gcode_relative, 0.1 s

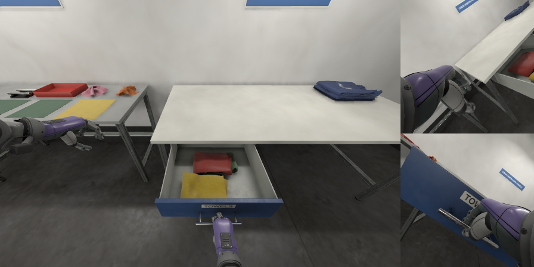R 353 -65 680, 50 0 -87, 87 0 50, 0, tips 16 42 124, 26 55 125, 7 53 124, -10 40 60. L 522 378 963, 24 -9 -97, -91 33 -26, 32, tips 15 -23 124, 23 -70 126, 6 -71 125, -10 -40 66. Base. Head 0 40. Camera 182 0 1290, 76 0 -65, 0 -100 0

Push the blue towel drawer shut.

T1 G91 G1 X0.5 Y0.1 Z-0.2
T1 M100 (ring) 0.0 1.0 -2.3
T2 G91 G1 X0.0 Y0.0 Z0.0 A0.0 B0.0 C0.0 S32.4
